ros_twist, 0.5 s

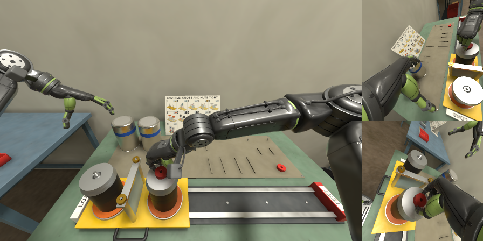R 352 70 250, 0 2 -100, 33 94 2, 23, tips 14 20 124, 14 72 125, 7 45 70, -10 42 62, -21 41 55. L 480 333 370, -19 -15 -97, -64 77 1, 96, tips 15 24 116, 21 -118 116, 4 -119 118, -13 -119 114, -28 -116 94. Base. Head 0 34. Camera 112 2 622, 82 0 -57, 0 -100 0

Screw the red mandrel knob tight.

right_twist: {linear: {x: 0.000, y: 0.000, z: 0.000}, angular: {x: 0.00, y: 0.00, z: 0.00}}
right_gripper: {position: 0.025}
right_thumb: {thumb_x: -0.037, thumb_y: 0.000, thumb_z: 0.000}
right_index: {index_x: 0.034, index_y: 0.000, index_z: 0.000}
right_middle: {middle_x: 0.000, middle_y: 0.000, middle_z: 0.000}
right_ring: {ring_x: 0.000, ring_y: 0.000, ring_z: 0.000}
right_little: {little_x: 0.000, little_y: 0.000, little_z: 0.000}
left_twist: {linear: {x: 0.000, y: 0.000, z: 0.000}, angular: {x: 0.00, y: 0.00, z: 0.00}}
left_gripper: {position: 0.096}
left_thumb: {thumb_x: 0.000, thumb_y: 0.000, thumb_z: 0.000}
left_index: {index_x: 0.000, index_y: 0.000, index_z: 0.000}
left_middle: {middle_x: 0.000, middle_y: 0.000, middle_z: 0.000}
left_ring: {ring_x: 0.000, ring_y: 0.000, ring_z: 0.000}
left_little: {little_x: 0.000, little_y: 0.000, little_z: 0.000}
cmd_vel: {linear: {x: 0.000, y: 0.000}, angular: {z: 0.000}}
head: {pan: 0.00, tilt: 0.00}
